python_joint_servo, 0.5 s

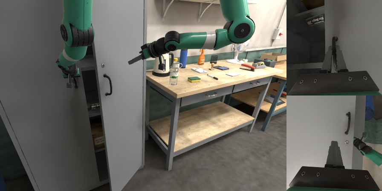R joints -52 -32 119 -39 -33 45, 249 -14 1182, 77 43 -47, -49 87 0, 0. L joints 16 14 51 -134 26 120, 477 252 1044, 75 -12 -65, 16 99 0, 11. Torso joints 621. Base. Camera -472 279 1363, 81 -41 -43, -45 -90 1
right.servo_j([-0.912, -0.557, 2.075, -0.676, -0.582, 0.792])
right.gripper.move(0.000)
left.servo_j([0.272, 0.248, 0.888, -2.332, 0.456, 2.097])
left.gripper.move(0.011)
torso.move(0.621)
base.move(0.000, 0.000, 0.000)

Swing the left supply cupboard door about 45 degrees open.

right.servo_j([-0.909, -0.557, 2.073, -0.675, -0.578, 0.789])
left.servo_j([0.497, 0.021, 1.196, -2.250, 0.743, 1.844])
left.gripper.move(0.000)
